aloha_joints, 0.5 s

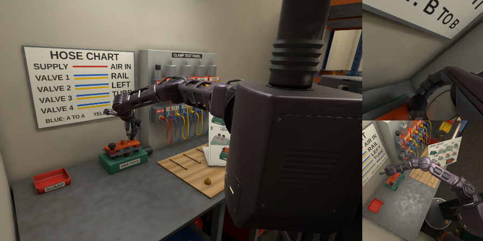R joints 93 60 -118 54 68 -76 105, 479 -584 123, 0 0 -100, -21 -98 1, 26, tips 13 20 104, 20 58 105, 5 59 105, -8 34 55, -18 33 50. Torso joints 728. Base. Camera 203 325 497, 4 -95 -30, -100 -5 4
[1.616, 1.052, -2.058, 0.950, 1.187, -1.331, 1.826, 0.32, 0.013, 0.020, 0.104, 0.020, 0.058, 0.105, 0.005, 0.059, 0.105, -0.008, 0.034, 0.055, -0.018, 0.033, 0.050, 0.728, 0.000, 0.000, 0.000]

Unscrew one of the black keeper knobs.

[1.658, 1.355, -2.016, 1.254, 1.125, -0.808, 1.029, 0.12, 0.013, 0.033, 0.101, 0.019, 0.052, 0.103, 0.005, 0.052, 0.103, -0.008, 0.034, 0.051, -0.017, 0.033, 0.046, 0.728, 0.000, 0.000, 0.000]
